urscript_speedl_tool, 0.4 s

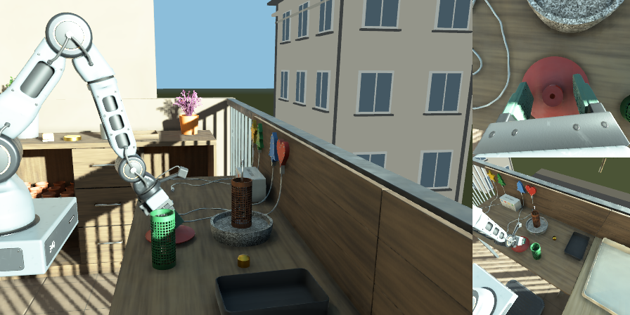R -175 401 1040, 51 83 23, 41 0 -91, 66. Camera 456, 0 22 98, 100 -1 0

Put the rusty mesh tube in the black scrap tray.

speedl(in_tool([0.020, 0.004, -0.068, 0.00, 0.00, 0.00]), a=5)
rq_move(43)
